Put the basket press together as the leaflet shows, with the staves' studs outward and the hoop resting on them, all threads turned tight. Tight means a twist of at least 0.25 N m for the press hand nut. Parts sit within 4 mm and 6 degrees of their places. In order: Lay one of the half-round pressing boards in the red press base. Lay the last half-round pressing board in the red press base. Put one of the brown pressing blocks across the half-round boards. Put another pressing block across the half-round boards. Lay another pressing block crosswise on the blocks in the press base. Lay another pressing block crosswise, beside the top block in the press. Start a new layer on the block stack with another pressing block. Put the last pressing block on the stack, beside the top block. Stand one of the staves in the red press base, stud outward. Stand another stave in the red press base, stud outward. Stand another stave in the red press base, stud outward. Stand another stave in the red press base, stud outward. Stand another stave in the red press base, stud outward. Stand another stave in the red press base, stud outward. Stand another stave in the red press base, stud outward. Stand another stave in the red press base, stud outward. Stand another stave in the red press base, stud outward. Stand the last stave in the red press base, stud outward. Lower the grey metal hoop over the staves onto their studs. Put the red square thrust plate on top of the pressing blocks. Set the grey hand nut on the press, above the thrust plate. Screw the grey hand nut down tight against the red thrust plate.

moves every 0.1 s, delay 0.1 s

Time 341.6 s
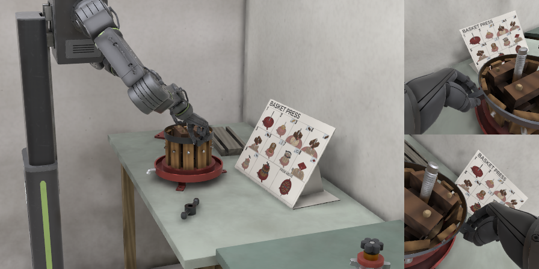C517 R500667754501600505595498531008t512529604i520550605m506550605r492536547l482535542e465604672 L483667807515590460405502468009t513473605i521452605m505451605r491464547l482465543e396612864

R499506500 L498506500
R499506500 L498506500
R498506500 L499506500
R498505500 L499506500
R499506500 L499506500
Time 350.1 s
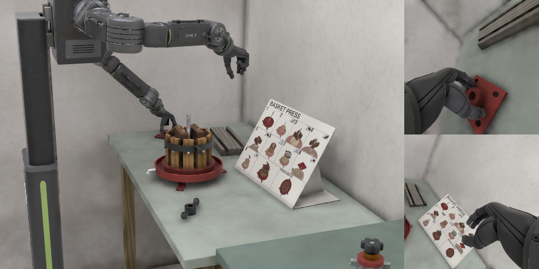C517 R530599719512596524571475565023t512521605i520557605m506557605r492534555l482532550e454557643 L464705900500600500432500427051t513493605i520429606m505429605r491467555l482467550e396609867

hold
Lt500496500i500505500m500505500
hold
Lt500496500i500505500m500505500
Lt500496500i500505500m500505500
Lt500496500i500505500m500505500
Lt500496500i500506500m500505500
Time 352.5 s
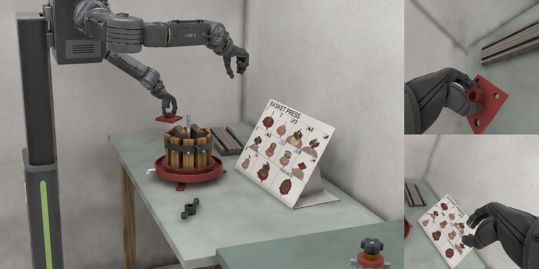C517 R530598719513596524571474566023t512521605i520557605m506557605r492534555l482532550e454557643 L467680887500600501432500426027t512482605i521443606m506442605r492467549l482467544e386597878

L511453444e509498501
L511455442500503500500e513502498
L511458441499506500500r500499499l500499499e516505496
L512459440499510500500e519506495
L512461439499514500500e521507494
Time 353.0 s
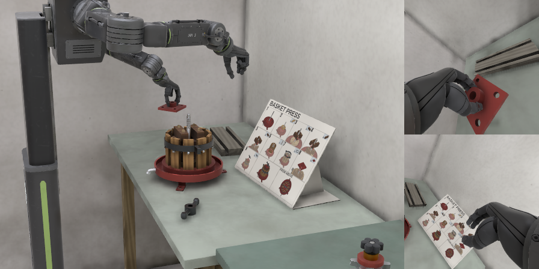C517 R531599719513596524571474566023t512521605i520557605m506557605r492534555l482532550e454557643 L471663867500600501431501427027t513482605i521443606m506442605r492466548l482466543e388596878

L513462438500516500500e530501496
L514463436500518500500m499514495r499499500e548479504
L513465436500519500500e563458508
L512466437500519500500e569448505
L511468439500519501500e567450497
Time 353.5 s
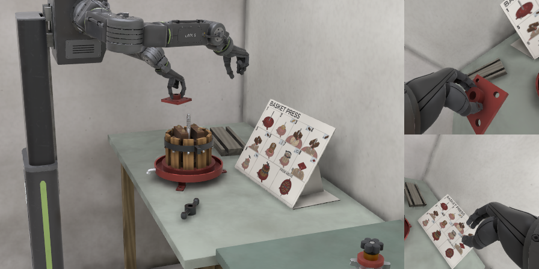C517 R530599719513596524571474566023t512521605i520557605m506557605r492534555l482532550e454557643 L478647838501600501416501445027t513482605i521443606m505443605r491464547l482465542e403592878

L511470439500520501500e563457487
L511471437500520501500e559465480
L512473435499520500500e558466472
L513476433499520500500e559463464
L513480433500519500500e558458458
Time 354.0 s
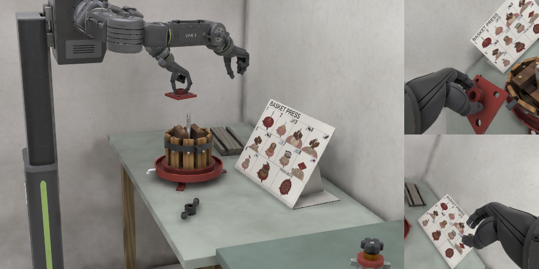C517 R531599719513596524571474566023t512521605i520557605m506557605r492534555l482532550e453557643 L483636815500600501405500468027t513482605i520443606m505443605r491464547l482465542e429576873

L513487434500517500500e555456452
L512497438500515500500e548464447
L510507448500513500500e536479453
L506514464500510500500e522496466
L503518479499507500500e511507480
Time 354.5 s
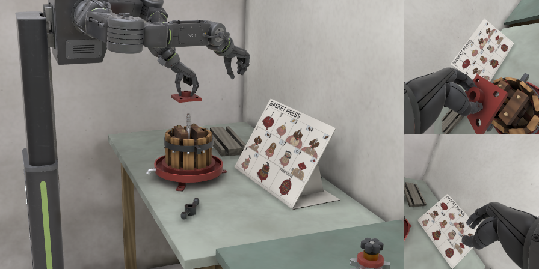C517 R531599719513596524571474565023t512521605i520557605m506557605r492534555l482532550e453557643 L490632786500600501400500494027t513482605i520443606m505443605r491464547l482465542e451561854

L500520490499505500500e505513488
L499518497e502513493
L499514499e501511495
L499509500e500507498
Le500503499
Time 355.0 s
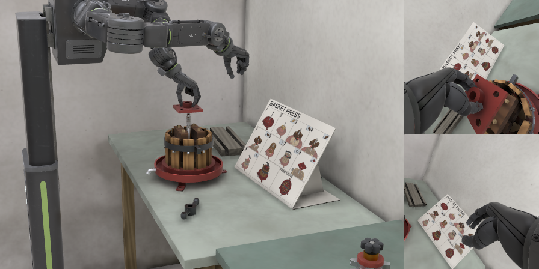C517 R531599719513596524571474566023t512521605i520557605m506557605r492534555l482532550e453557643 L491641780500600501400500501027t513482605i520443606m505443605r491464547l482465542e454565849

hold
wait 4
L498497501
L497497501
Lt502470489
hold
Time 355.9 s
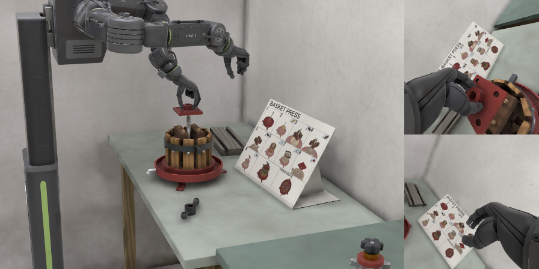C517 R531599719513596524571474565023t512521605i520557605m506557605r492534555l482532550e453557643 L491642780500600501400500501027t513482605i520443606m505443605r491464547l482465542e454566848

hold
L499498501
L500499501
L500500502501499499500
L501500502501498499500
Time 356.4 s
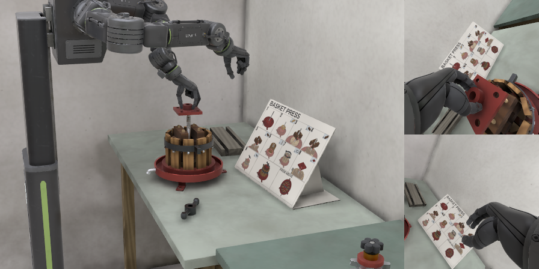C517 R531599719513596524571474566023t512521605i520557605m506557605r492534555l482532550e453557643 L491642780500600501400500501027t512482605i520443606m505443605r491464547l482465542e454566849

L501500502501497499500
L500502501
L499503501
L499504501
L499504501
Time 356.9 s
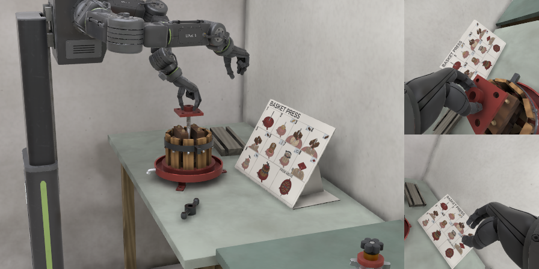C517 R531599719513596524571474565023t512521605i520557605m506557605r492534555l482532550e453557643 L492644781501600502400501499027t512482605i520443606m505443605r491464547l482465542e454568848

L498505501
L498505501
L498505500
L499504500
L498504500
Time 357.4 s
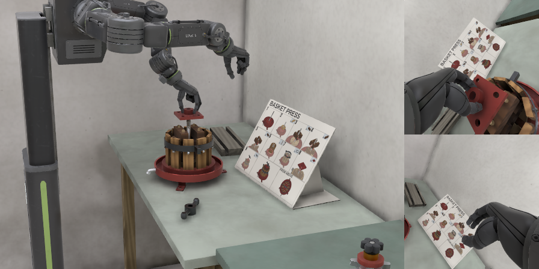C517 R531599719513596524571474566023t512521605i520557605m506557605r492534555l482532550e453557643 L492646781501600502400501498027t512482605i520443606m505443605r491464547l482465542e454570847

L498504501
L498505501
L498505501t504470489e501502497
L498505500e501502497
L499504501e501502497
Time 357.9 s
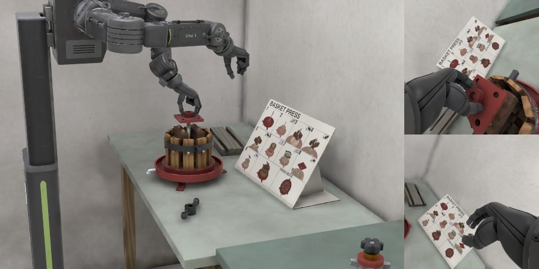C517 R531599719513596524571474565023t512521605i520557605m506557605r492534555l482532550e453557643 L492650781501600502400501498027t512482605i520443606m505443605r491464547l482465542e453572847

L499504501e501503496
L499504501
L498505501
L498505501
L498505501
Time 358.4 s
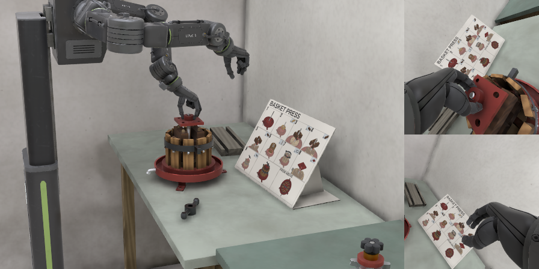C517 R531599719513596524571474565023t512521605i520557605m506557605r492534555l482532550e453557643 L492653781501600502400501498027t512482605i520443606m505443605r491464547l482465542e454573846

L498505500e497510500
L498505500e496513500
L499504501e495514501
L498504501
L499504501
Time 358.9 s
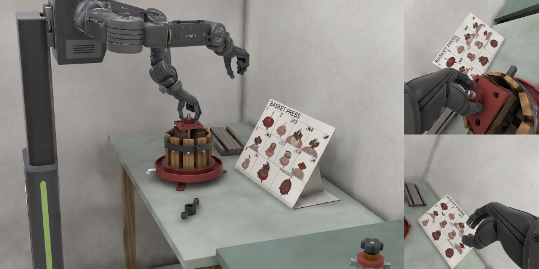C517 R531599719513596524571474566023t512521605i520557605m506557605r492534555l482532550e453557643 L492656781501600502400501498027t513482605i520443606m505443605r491464547l482465542e452577846

L498505500
L499504500
L498502500
L498500501
hold
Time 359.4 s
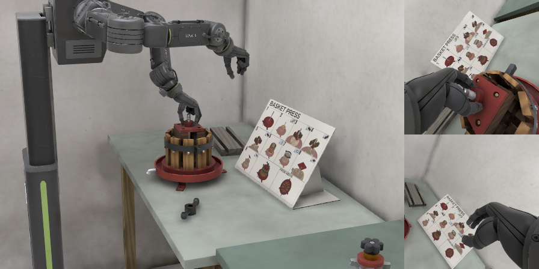C517 R531599719513596524571474565023t512521605i520557605m506557605r492534555l482532550e453557643 L492658781501600502400501498027t513482605i520443606m505443605r491464547l482465542e451580846

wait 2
L499499500t502484496i498509497m500507497
Lt500501500i500501500m500501500
Li500499500m500499500
L498499501t500501500i500498500m500498500
Lt500501500i500498500m500498500
Lt500502500i500497500m500498500
Lt500506500i500493500m500493500r500500501l501502502
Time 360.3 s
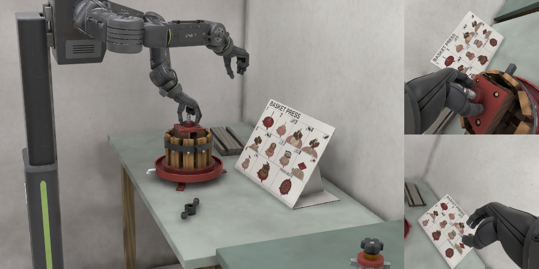C517 R531599719513596524571474566023t512521605i520557605m506557605r492534555l482532550e453557643 L492658781501600502400501498033t513485605i521440606m505440606r491464547l482465542e451580846

Li500492500m500491500r500502505l501502505
Lm500494500r500501504l500501503
Lt500501500l500500502
Lr500500502l500500503
hold
R497501500 L499497500i499500500r500500502
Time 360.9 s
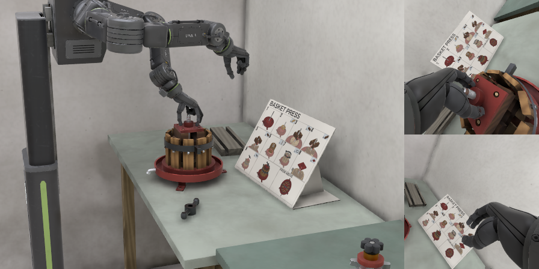C517 R531599719513596524571474566023t512521605i520557605m506557605r492534555l482532550e454557643 L492658781501600502400501498046t512490605i521432606m505432606r491465552l482467547e451580846

R495506499 L499492500r500500502l501500501
R492514497499502501500 L498484501l501500501
R487524495498504501500 L498476503
R482535493498506501500 L497467510500501499500e499477515
R477546490497508501500 L496460521499501498500r500501501e493471526
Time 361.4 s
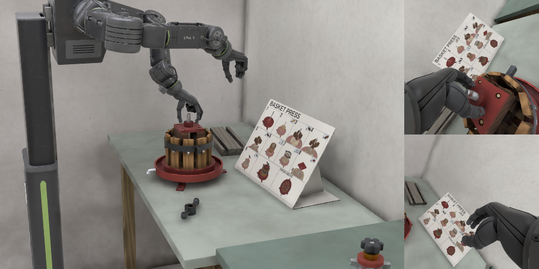C517 R529603718512596523572475564023t512521605i520557605m506557605r492534555l482532550e452557642 L491654781501600502400501499046t512490605i520431606m505432606r491465555l482467550e452578847

R474553488496511502500 L493456533499501497500e485467537
R472558488496512503500 L492455544499501497500e476465545
R471560488496514503500 L491457551498502496500e467465548
R471560488495514504500 L490459555498502496500
R472561488495515504500 L490461557498502496500
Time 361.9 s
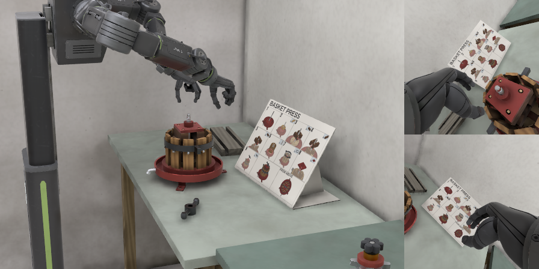C517 R519625712512598517582481554023t512521605i520557605m506557605r492534555l482532550e449556641 L490637794505600500400505500046t512490605i520431606m505432606r491466556l482467550e445565862

R473561488495516504500 L489463558498502496500
R473561488496516504500 L490465559498502495500e439474542
R473561487496516504500 L489466559498502495500
R474562487496516504500 L489466560498502495500
R475562488496516505500 L489468560498502495500
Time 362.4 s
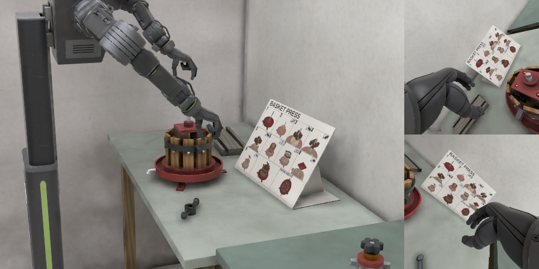C517 R508650707509599508593489535023t512521605i520557605m506557605r492534555l482532550e452564643 L486622818512599497401512503046t512490605i520431606m505432606r491466556l482467550e421553881

R476562488496515505500 L489468560497502495500
R477563489497514505500 L490469561497502495500
R479561489497513504500e507539516 L490470561498502495500
R482557491498511503500e506537517 L490471561498502495500e439509503
R486549493498509503500 L490472562498502495500e445514500
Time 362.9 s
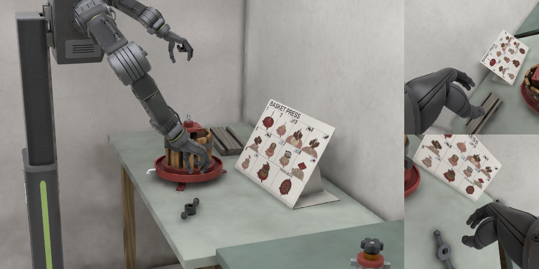C517 R499677702503600503599497515023t512521605i520557605m506557605r492534555l482532550e456579648 L482609843518598493402519506046t512490605i520431606m505432606r491466556l482467550e391550889

R490541496498507502500 L489473563498502496500
R494531498 L489476561499501496500
R497522499499502501500 L490482556499501497500
R499514499 L492488543
L495495527
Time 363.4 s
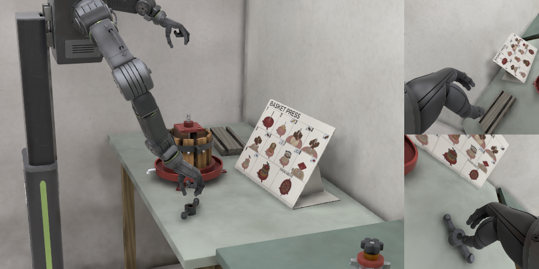C517 R495693700500600500600500506023t512521605i520557605m506557605r492534555l482532550e457590654 L478599868524597490403524507046t512490605i520431606m505432606r491466556l482467550e372555888

L497499513
hold
L499501500
hold
hold
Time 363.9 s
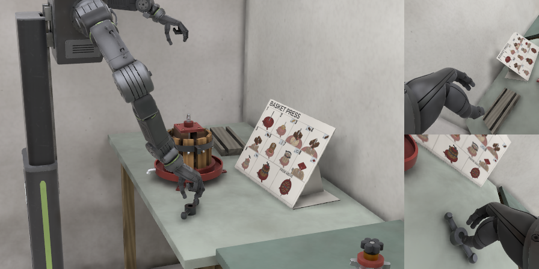C517 R495695700500600500600500506023t512521605i520557605m506557605r492534555l482532550e457592655 L477598875524596489403525507046t512490605i520431606m505432606r491466556l482467550e370556887

L499500500
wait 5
L499499498
R500500499 L499500497
hold
hold
hold
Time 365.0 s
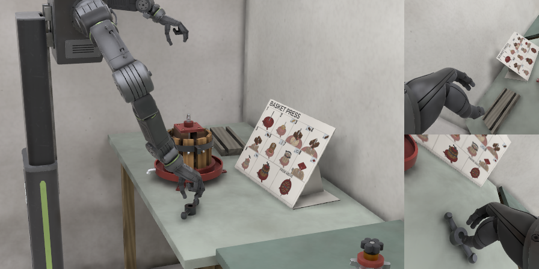C517 R495695699500600500600500506023t512521605i520557605m506557605r492534555l482532550e457592655 L477598875524596489403525507046t512490605i520431606m505432606r491466556l482467550e370556887

R499500500 L499499500
hold
Rt500498500i500502500m500503500 L499499500500500499500
Rt500492500i500508500m500508500
Rt500487500i500513500m500513500
Rt501488500i500511500m500511500
hold
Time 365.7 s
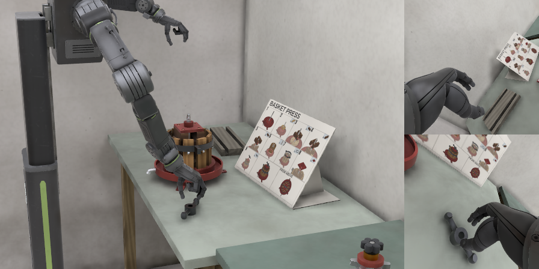C517 R495695699500600500600500506038t512514605i520565606m506565606r492534555l482532550e457592655 L477598875525596489404526508046t512490605i520431606m505432606r491466556l482467550e370556887

Rt500497500
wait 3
R499503499
R499507499
R499513499500501499500
R499518499
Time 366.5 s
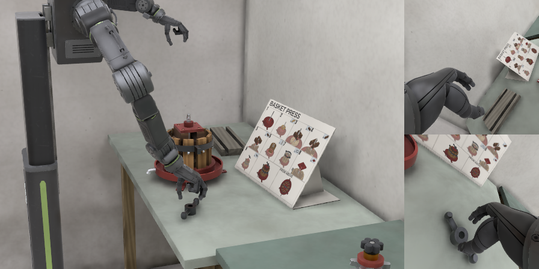C517 R495696699500600500600500506051t512507605i520571606m506571605r492534555l482532550e457592655 L477598875525596489404526508046t512490605i520431606m505432606r491466556l482467550e370556887

R500521499
R500521499
R500517499
R499512499
R499506499
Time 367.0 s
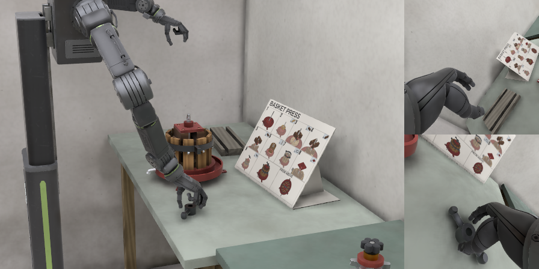C517 R495704699500600500600500505051t512507605i520571606m506571605r492534555l482532550e456598659 L477598875525596489404526507046t512490605i520431606m505432606r491466556l482467550e370556887

hold
hold
hold
Rt500505500i500496500m500495500
hold
Ri500496500m500495500
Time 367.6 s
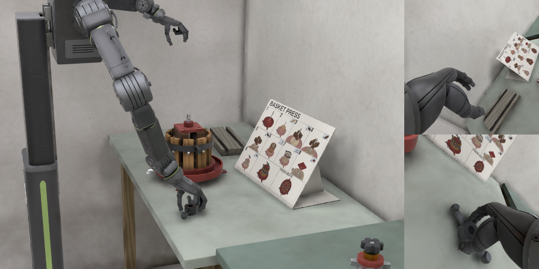C517 R495706699500600500600500505047t512509605i520569606m506568605r492534555l482532550e456599660 L477598875525596489404526507046t512490605i520431606m505432606r491466556l482467550e370556887

Rt500504500i500495500m500495500
Rt500504500i500495500m500495500
Rt500504500i500494500m500495500
Rt500504500i500494500m500494500
Rt500505500i500494500m500494500
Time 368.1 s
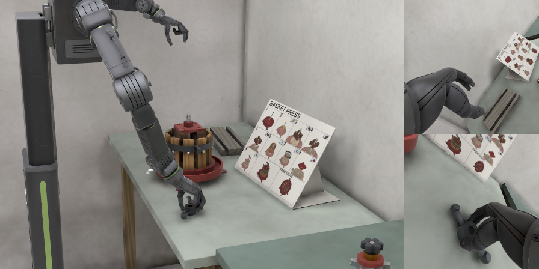C517 R495706699500600500600500505034t513515605i520561606m506561606r492534555l482532550e456599660 L477598875525596489404526508046t512490605i520431606m505432606r491466556l482467550e370556887

Rt500501499i500498499m500499499
R499500500t501511498i499495499m499496498r500500499
Rt502521495i499492498m499492497r500500497l500500498
Rt502526493i499489497m499489496
R500497500t502524493i499488497l501500498
R500492500t502524493i499487497m500487496r500500498l501501498
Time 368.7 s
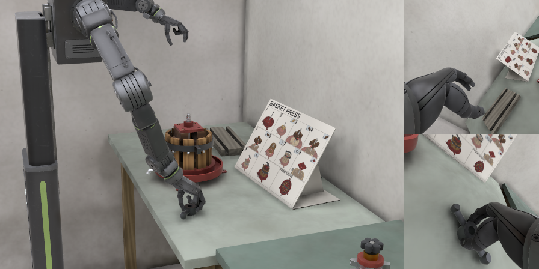C517 R495706699500600500600500505030t513517604i520559605m505559605r492534553l482532548e456600660 L477598875525596489404526508046t512490605i520431606m505432606r491466556l482467550e370556887

R500482500500498500500r500500498
R499471502500496500500r500500498l500500498
R498458507500492500500
R498448514500488500500r499500498l500500498e505465481
R498442523500484500500e506463483
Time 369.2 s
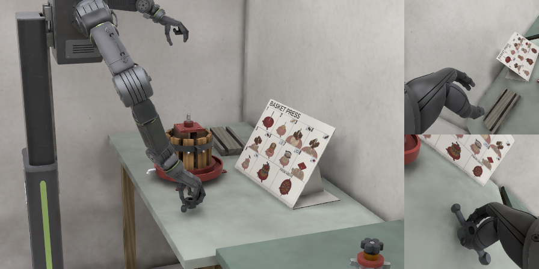C517 R495698700500600500600500509029t513517604i521558606m505559606r492534550l483533545e456594656 L477598875525596489404526508046t512490605i520431606m505432606r491466556l482467550e370556887

R498440530500482500500e506465486
R497441536500480500500i497488496r500501499l500501499e504470489
R497443540501479500500e505475493
R497445544501477500500
R497448546501477500500
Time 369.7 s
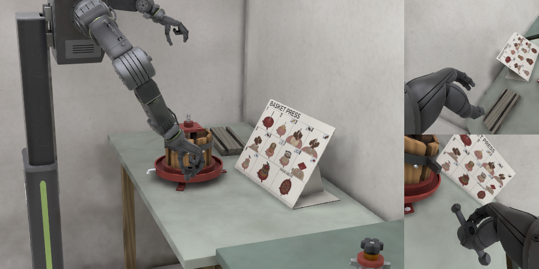C517 R495675712500600499594500533029t513517604i520558605m505559606r492534548l482534544e458580650 L477598875525596489404526507046t512490605i520431606m505432606r491466556l482467550e370556887

R497450547500476500500r500501499l500501499
R497453548500476500500
R497455549500476500500
R497457550501476500500
R496458552501476500500
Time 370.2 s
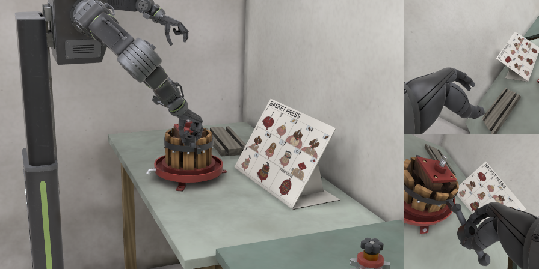C517 R494655731500600499578500563029t513517604i520558605m505559606r492535547l482535543e463576651 L477598875525596489404526507046t512490605i520431606m505432606r491466556l482467550e370556887

R496458554501476500500e530498524
R496460555500476500500e535498531
R496462557500477500500e538497536
R496466560500478500500
R496471562500479500500
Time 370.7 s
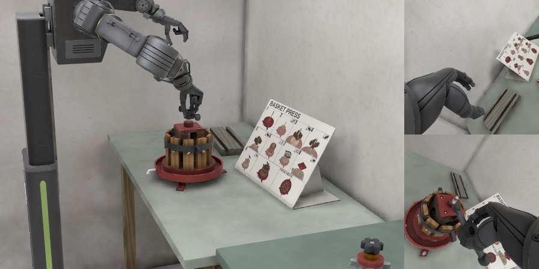C517 R492639754500600500553500585029t513517604i520558605m505559606r492535547l482535543e475575661 L477598875525596489404526507046t512490605i520431606m505432606r491466556l482467550e370556887

R496481559501482500500
R496493550501485500500
R497504537501489500500t500524493m500488495r500501500
R498512524501492500500
R499518514501494499500
